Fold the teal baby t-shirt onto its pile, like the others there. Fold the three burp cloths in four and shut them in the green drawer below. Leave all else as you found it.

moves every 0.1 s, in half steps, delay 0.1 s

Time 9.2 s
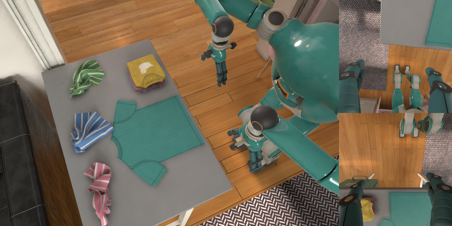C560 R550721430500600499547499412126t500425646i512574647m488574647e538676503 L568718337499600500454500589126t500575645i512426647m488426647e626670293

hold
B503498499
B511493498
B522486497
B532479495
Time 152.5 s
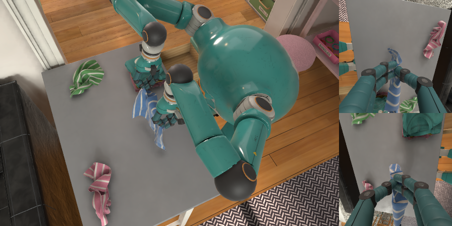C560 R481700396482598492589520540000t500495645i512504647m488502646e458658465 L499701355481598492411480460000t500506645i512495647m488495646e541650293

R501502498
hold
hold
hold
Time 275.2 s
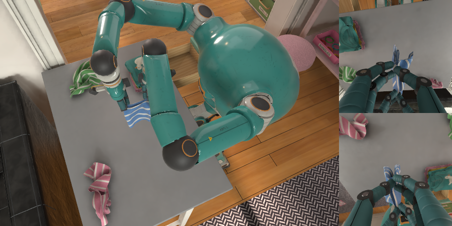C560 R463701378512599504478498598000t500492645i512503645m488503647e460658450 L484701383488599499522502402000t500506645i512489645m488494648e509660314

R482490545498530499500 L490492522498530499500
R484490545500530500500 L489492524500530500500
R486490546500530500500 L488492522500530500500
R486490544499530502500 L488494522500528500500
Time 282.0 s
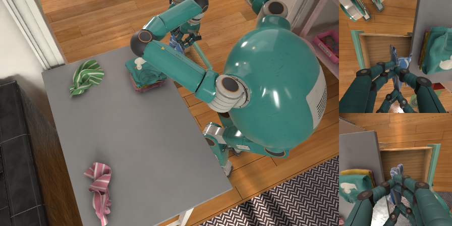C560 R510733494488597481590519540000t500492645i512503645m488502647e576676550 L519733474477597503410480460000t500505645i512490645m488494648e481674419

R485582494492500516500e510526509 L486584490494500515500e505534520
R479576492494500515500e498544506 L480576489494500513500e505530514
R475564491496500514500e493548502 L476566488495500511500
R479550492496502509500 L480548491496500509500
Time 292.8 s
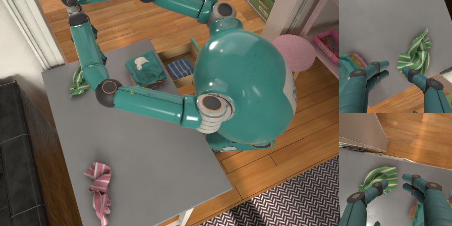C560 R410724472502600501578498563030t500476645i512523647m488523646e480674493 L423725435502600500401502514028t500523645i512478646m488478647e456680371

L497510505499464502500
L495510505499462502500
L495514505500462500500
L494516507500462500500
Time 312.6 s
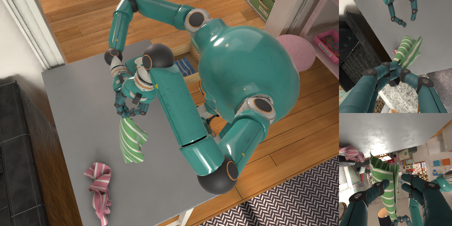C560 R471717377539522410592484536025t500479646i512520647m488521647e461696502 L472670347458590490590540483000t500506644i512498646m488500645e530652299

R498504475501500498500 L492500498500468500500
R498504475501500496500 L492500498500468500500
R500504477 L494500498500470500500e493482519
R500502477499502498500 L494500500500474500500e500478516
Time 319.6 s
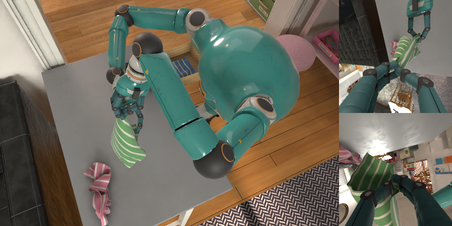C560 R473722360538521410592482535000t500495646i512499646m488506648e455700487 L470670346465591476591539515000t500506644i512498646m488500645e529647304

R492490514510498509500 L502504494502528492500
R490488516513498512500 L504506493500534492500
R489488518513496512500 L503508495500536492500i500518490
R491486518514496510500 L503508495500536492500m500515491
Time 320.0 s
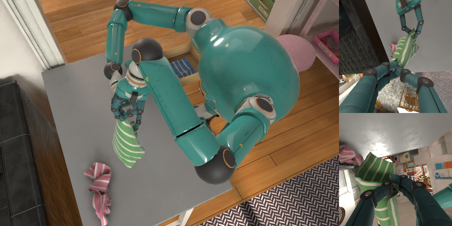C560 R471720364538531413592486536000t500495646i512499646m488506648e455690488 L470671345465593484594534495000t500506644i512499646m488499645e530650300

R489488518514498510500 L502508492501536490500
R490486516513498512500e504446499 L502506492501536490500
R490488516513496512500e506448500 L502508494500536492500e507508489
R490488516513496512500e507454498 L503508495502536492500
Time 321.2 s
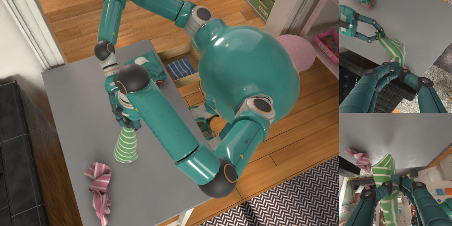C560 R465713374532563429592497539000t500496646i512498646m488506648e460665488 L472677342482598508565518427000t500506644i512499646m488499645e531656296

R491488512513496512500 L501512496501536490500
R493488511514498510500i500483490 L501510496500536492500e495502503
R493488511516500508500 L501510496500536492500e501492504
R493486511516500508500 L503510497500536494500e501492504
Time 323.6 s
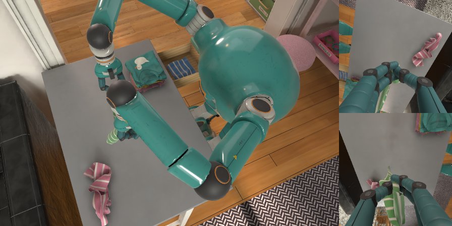C560 R455698387504600491591500541000t500496645i512498645m488506648e465646466 L475694340501600502418502442000t500503643i512498646m488505642e529660295

R497488505515500506500 L502512501498530501500e506492500
R497492503511500505500 L502510499498524501500
R498496501507500504500 L502506499498516501500
L500504500
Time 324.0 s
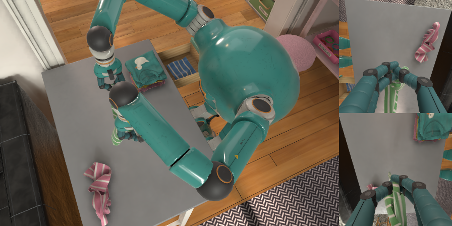C560 R454696388501600499591500541000t500496645i512498645m488506648e466644462 L476696340500600500410500457000t500503643i512499646m488505642e530659295

hold
hold
hold
hold
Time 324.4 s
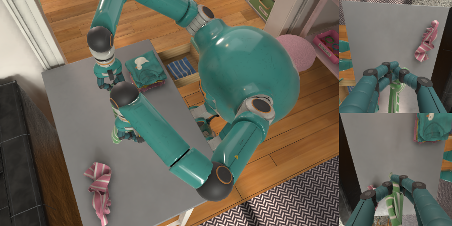C560 R454696388500600500591500541000t500496645i512498645m488506648e466644461 L476696340500600500409500459000t500503643i512499646m488505642e530659295

L500500500500502500500
R500498500
R500494500498500499500 L502504501506500502500
R502488499496500499500 L501508502513500506500
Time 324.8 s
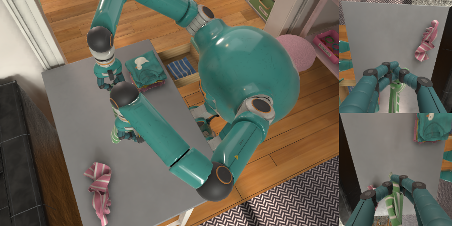C560 R454696388500600500591500541000t500496645i512498645m488506648e467644462 L476696340500600500409500459000t500503643i512499646m488505642e530660294

R503482497493500496500 L501514502520500509500
R506474493491500496500e496506509 L501518502528500512500
R506472493489500495500e492512508 L501522504532500513500
R506472493489500495500 L498522506533500515500
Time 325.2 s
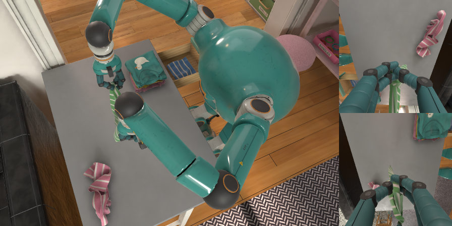C560 R455691387503600494591500541000t500496645i512498645m488506648e466645464 L476699341493598517409500459000t500503642i512498646m488505643e537665288

R506472493489500495500 L498522508533500515500
R506472491489500495500 L500520508533500515500
R507474489489500495500 L500520508533500515500
R507474489489500495500 L497520510533500515500
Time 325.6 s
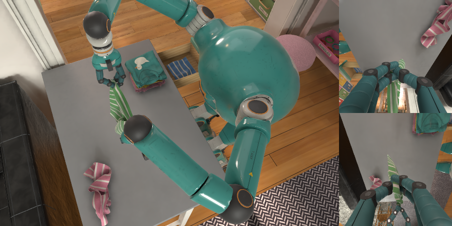C560 R456685385506599486591500541000t500496645i512498645m488507648e466645465 L475704343482590540409500459000t500503642i512499646m488505643e547671282

R507474489489500495500 L497520512534500513500e546518481
R506474491489500495500 L496518514534500513500
R507474489489500495500 L496518514533500515500
R507476487487500493500 L496520515533500515500
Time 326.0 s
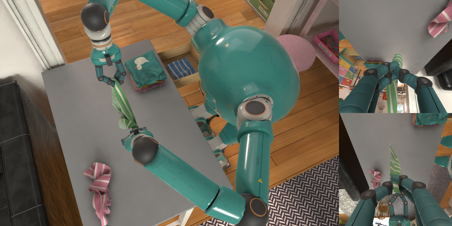C560 R458680383510597478591500541000t500496645i512498646m488507648e466644466 L474708347474575560409500459000t500503642i512499646m488505643e556676278

R507476487487500494500 L495518517535498516500
R507478487489500495500 L495516519533500515500
R510478486489500495500 L492516521533500515500
R510478486489500495500 L492516523533500515500
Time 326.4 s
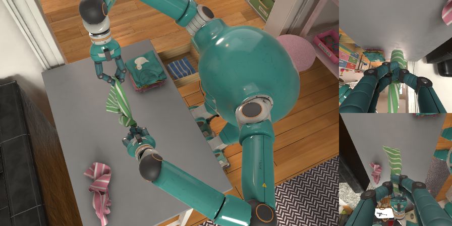C560 R460674380514594469591500541000t500497645i512498646m488507648e466644467 L473711351466555576409500459000t500503642i512499646m488505643e561682276

R507480487489500495500 L492516523531500514500
R507482489491500496500e499502502 L492514521526498511500e501550496
R506488491495500497500e502498501 L494510513519498507500
R504492493496500499500 L496506507513500506500
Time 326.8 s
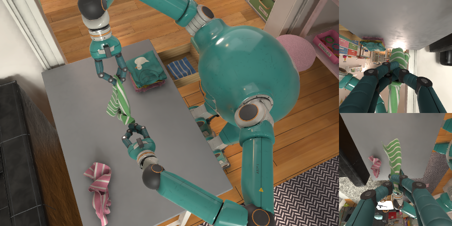C560 R462670378517591463591500541000t500497645i512499646m488507648e466644467 L471714356462535585409500459000t500503642i512499646m488505643e561691275

L497500503507500504500
hold
hold
hold
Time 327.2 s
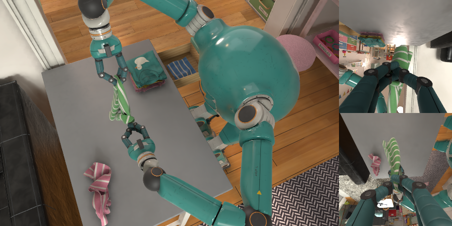C560 R462670377517591462591500541000t500497645i512499646m488507648e466644467 L471714357461531587409500459000t500503642i512500646m488505643e561692275

Lt500485491i500515491m500507496
Lt500499498i500500497m500493501
Lt500515502i500484500m500478503
Lt500520503i500481501m500481503
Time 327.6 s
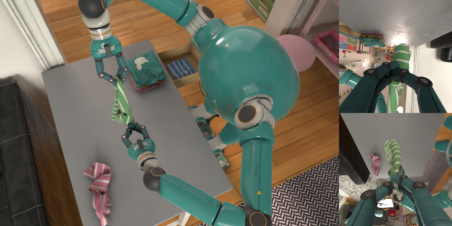C560 R462670377517591462591500541000t500497645i512499646m488507648e466644467 L471714357461531587409500459000t500503642i512498645m488501643e561692275

Lt500525505i500477502m500477504
Lt500513502i500487501m500487502
Lt500504501i500495500
hold
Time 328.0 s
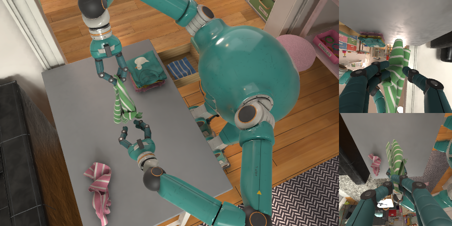C560 R462670377517591462591500541000t500497645i512499646m488507648e466644467 L471714357461531587409500459030t500525645i512477647m488479646e561692275

Lt500499500
hold
hold
hold
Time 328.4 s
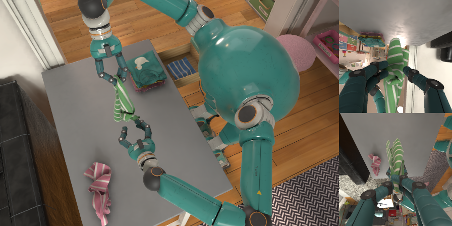C560 R462670377517591462591500541000t500497645i512499646m488507648e466644467 L471714357461531587409500459030t500524646i512477647m488478646e561692275

L503502497
L507502487e511508499
L514502477502500501500e521512497
L520504464e536510495
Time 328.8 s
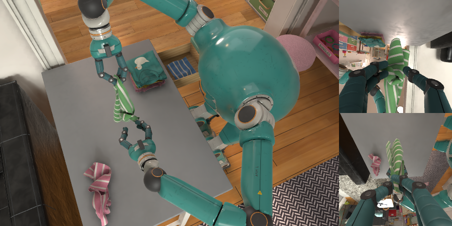C560 R462670377517591462591500541000t500497645i512499646m488507648e466644467 L472714355461531587409500459030t500524646i512477647m488478646e564694275

L524506457504500501500e540506496
L527506453e542504497
L528508449503500503500e542504499
L526506449e542504499
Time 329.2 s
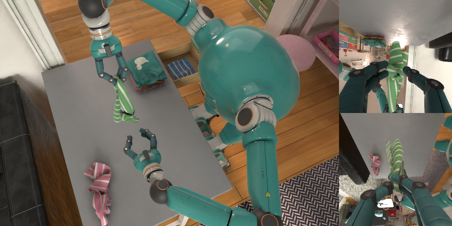C560 R462670377517591462591500541000t500497645i512499646m488506648e466644467 L477715346461529587409500459030t500524646i512477647m488478646e573694274

L527504453504500501500e539512500
L524506457e535522501
L520504464502500501500e529518501
L514504477502500501500e520518501
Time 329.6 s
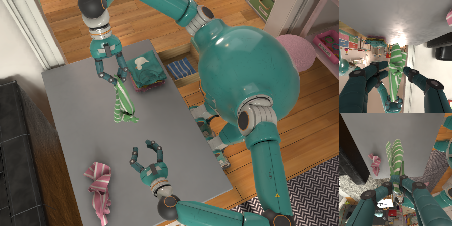C560 R462669377517591461591500541000t500497645i512499646m488506648e466644467 L483716336460527588409500459030t500524646i512477647m488478646e580697275

L507502489
L501500496
hold
hold
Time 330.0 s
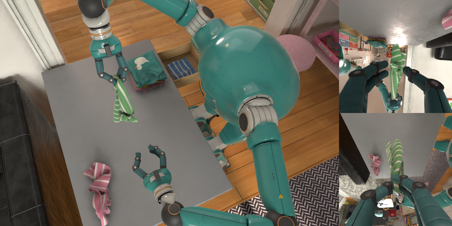C560 R462670377517591461591500541000t500497645i512499646m488506648e466644467 L484716334460526588409500459030t500524646i512477647m488478646e581699275

hold
hold
hold
hold
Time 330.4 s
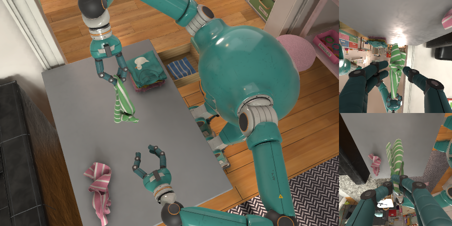C560 R462670377517591462591500541000t500497645i512499646m488506648e466644467 L484716334460526588409500459030t500524646i512477647m488478646e581699275

hold
hold
hold
hold
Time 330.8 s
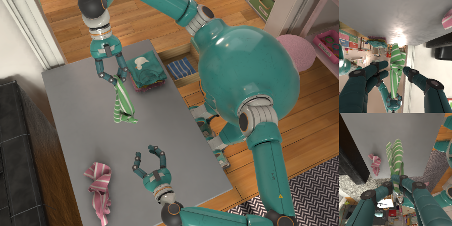C560 R462670377517591462591500541000t500497645i512499646m488506648e466644467 L484716334460526588409500459030t500524646i512477647m488478646e581699275

hold
hold
hold
hold
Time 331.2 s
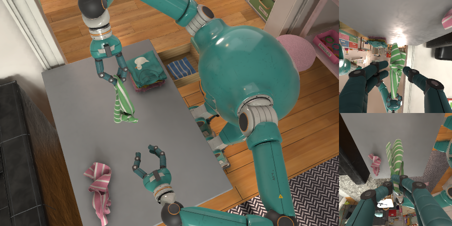C560 R462670377517591462591500541000t500497645i512499646m488506648e466644467 L484716334460526588409500459030t500524646i512477647m488478646e581699275

hold
hold
hold
hold
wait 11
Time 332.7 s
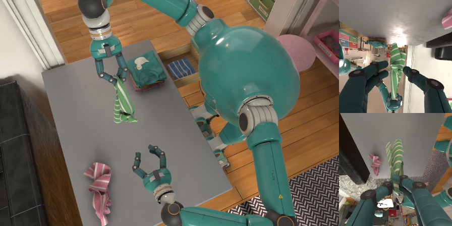C560 R462670377517591462591500541000t500497645i512499646m488506648e466644467 L484716334460526588409500459030t500524646i512477647m488478646e581699275

hold
hold
hold
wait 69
R500578500
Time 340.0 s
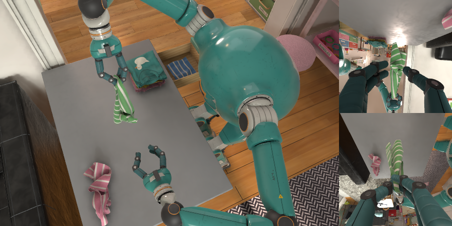C560 R462670377517591462591500541000t500497645i512499646m488506648e466644467 L484716334460526588409500459030t500524646i512477647m488478646e581699275

R500630500
R498530501
R500376500
R506330500
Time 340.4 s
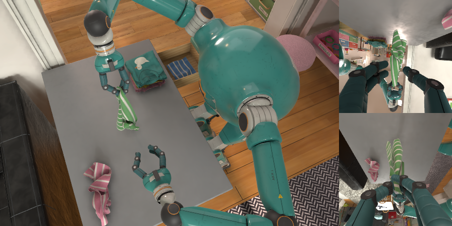C560 R461678377517591461591500541000t500497645i512499646m488506648e465646468 L484716334460526588409500459030t500524646i512477647m488478646e581699275

R504462499e502496484 L502500499
R498620499
R495670503501500498500
R504530501
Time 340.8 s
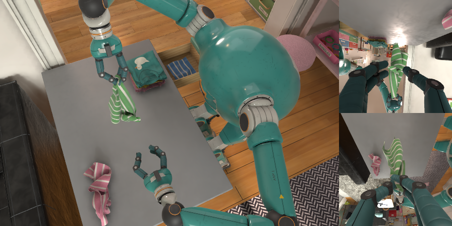C560 R461680377517591462591500541000t500498644i512499646m488505647e462652469 L484717334460526588409500459030t500524646i512477647m488478646e581699275

R504382499t500522486
R504332499
R502458501e513478489
R499588502e482530528
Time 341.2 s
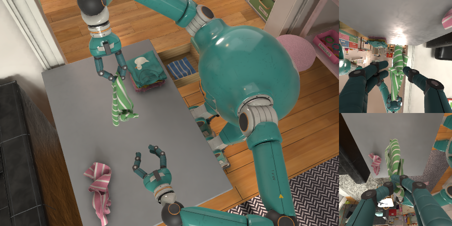C560 R462661377517591461591501541000t500499644i512499646m488505647e466644464 L484716334460526588409500459030t500524646i512477647m488478646e581699275

R495576503
R499492502
R505462497i500481489
hold
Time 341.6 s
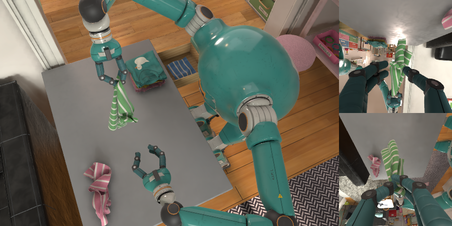C560 R462670377517591461591500541000t500500643i512499646m488505647e465646466 L484716334460526588409500459030t500524646i512477647m488478646e581699275

hold
hold
hold
hold
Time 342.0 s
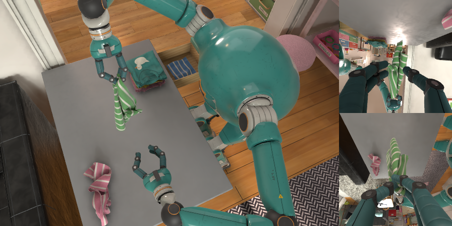C560 R462670377517591462591500541000t500500643i512499646m488505647e465646466 L484716334460526588409500459030t500524646i512477647m488478646e581699275

hold
hold
hold
hold
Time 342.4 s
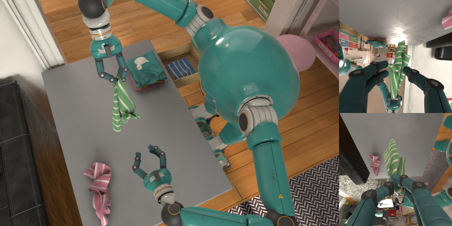C560 R462670377517591462591500541000t500500643i512499646m488505647e465646466 L484716334460526588409500459030t500524646i512477647m488478646e581699275

hold
hold
hold
hold
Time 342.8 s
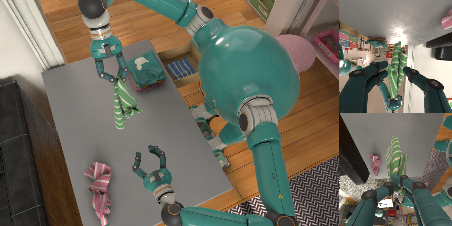C560 R462670377517591462591500541000t500500643i512499646m488505647e465646466 L484716334460526588409500459030t500524646i512477647m488478646e581699275

hold
hold
hold
hold
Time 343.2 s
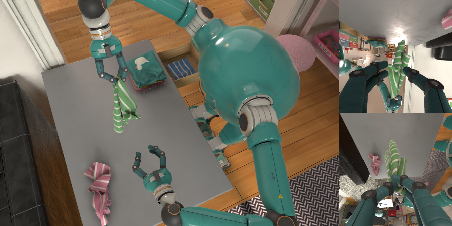C560 R462670377517591462591500541000t500500643i512499646m488505647e465646466 L484716334460526588409500459030t500524646i512477647m488478646e581699275

hold
hold
hold
hold
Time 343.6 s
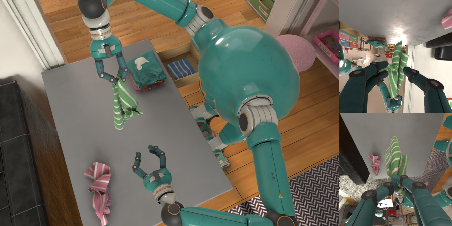C560 R462670377517591461591500541000t500500643i512499646m488505647e465646466 L484716334460526588409500459030t500524646i512477647m488478646e581699275

hold
hold
hold
hold
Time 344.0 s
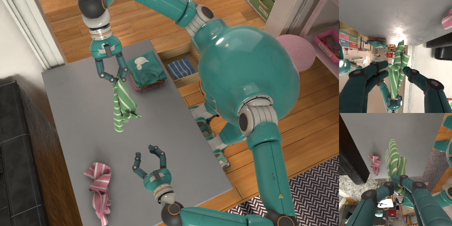C560 R462670377517591462591500541000t500500643i512499646m488505647e465646466 L484716334460526588409500459030t500524646i512477647m488478646e581699275

hold
hold
hold
hold
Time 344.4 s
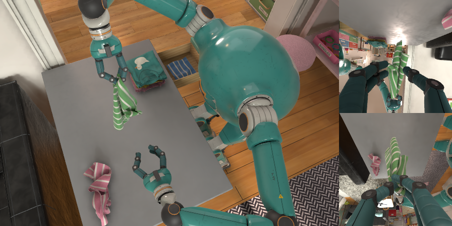C560 R462670377517591462591500541000t500500643i512499646m488505647e465646466 L484716334460526588409500459030t500524646i512477647m488478646e581699275

hold
hold
hold
hold
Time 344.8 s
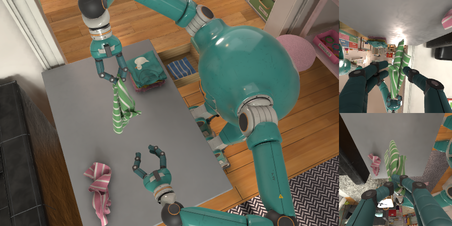C560 R462670377517591462591500541000t500500643i512499646m488505647e465646466 L484716334460526588409500459030t500524646i512477647m488478646e581699275

hold
hold
hold
hold
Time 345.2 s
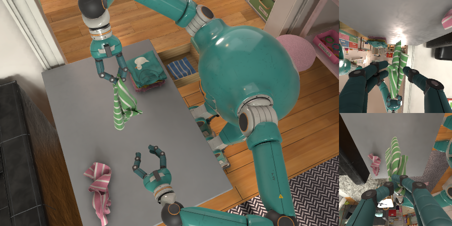C560 R462670377517591462591500541000t500500643i512499646m488505647e465646466 L484716334460526588409500459030t500524646i512477647m488478646e581699275

hold
hold
hold
hold
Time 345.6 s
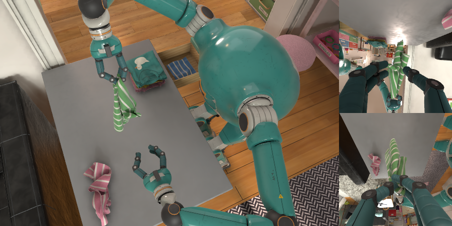C560 R462670377517591462591500541000t500500643i512499646m488505647e465646466 L484716334460526588409500459030t500524646i512477647m488478646e581699275

hold
hold
hold
hold
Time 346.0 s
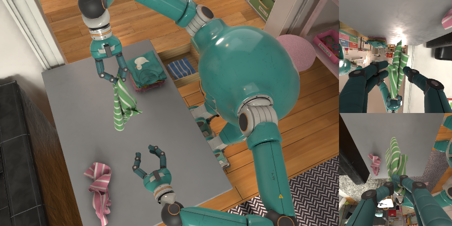C560 R462670377517591462591500541000t500500643i512499646m488505647e465646466 L484716334460526588409500459030t500524646i512477647m488478646e581699275

hold
hold
hold
hold
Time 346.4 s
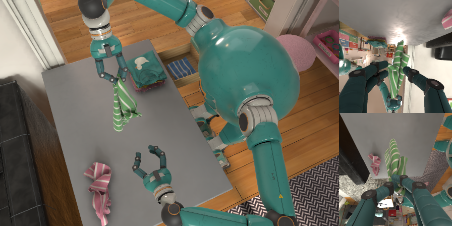C560 R462670377517591462591500541000t500500643i512499646m488505647e465646466 L484716334460526588409500459030t500524646i512477647m488478646e581699275

hold
hold
hold
hold
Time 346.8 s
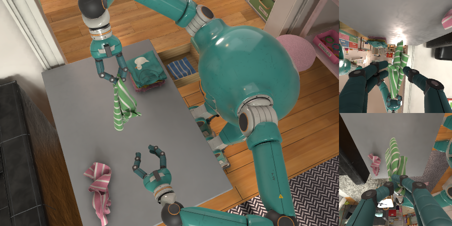C560 R462670377517591462591500541000t500500643i512499646m488505647e465646466 L484716334460526588409500459030t500524646i512477647m488478646e581699275

hold
hold
hold
hold
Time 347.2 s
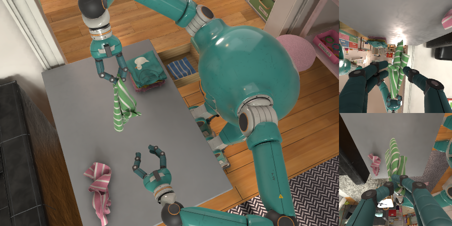C560 R462670377517591462591500541000t500500643i512499646m488505647e465646466 L484716334460526588409500459030t500524646i512477647m488478646e581699275

hold
hold
hold
hold
